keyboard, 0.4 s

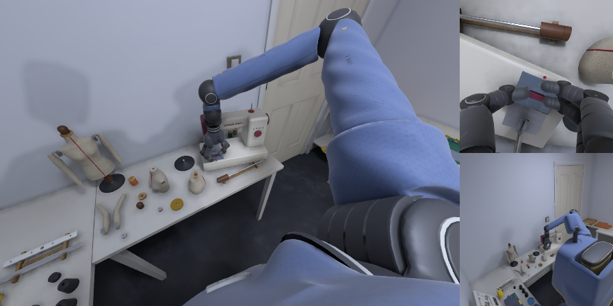R -75 597 584, 0 100 0, -83 0 -56, 20, tips 0 -23 159, 15 16 159, -15 23 160. Base. Camera 1430, 0 70 72, 100 0 0

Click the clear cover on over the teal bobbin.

> a1 r7 s1 x15 thumb 0 -1 1
